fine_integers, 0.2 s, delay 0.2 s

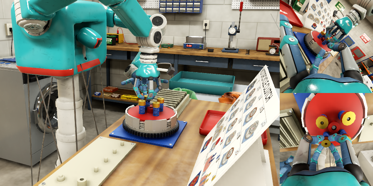R 432 -185 964, -1 0 -100, -86 -52 0, 19, tips 0 -17 122, 15 0 122, 0 16 121, -17 0 122. L 388 -44 979, 52 -85 1, 0 2 100, 12, tips 0 13 123, 96 0 109, 0 -13 123, -93 0 111. Base. Camera 657 -1074 1242, -26 92 -28, 96 28 2
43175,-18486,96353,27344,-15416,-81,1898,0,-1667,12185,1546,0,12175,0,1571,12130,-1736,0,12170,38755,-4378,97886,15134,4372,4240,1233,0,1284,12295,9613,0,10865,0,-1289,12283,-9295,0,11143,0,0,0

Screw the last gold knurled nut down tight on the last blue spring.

43199,-18355,96203,18521,-25343,51,402,100,-641,11620,260,300,11582,600,269,11527,-918,400,11863,38799,-4363,97872,15134,4375,4238,1226,0,1235,12317,9568,0,10885,0,-1277,12285,-9616,0,10830,1,0,-1
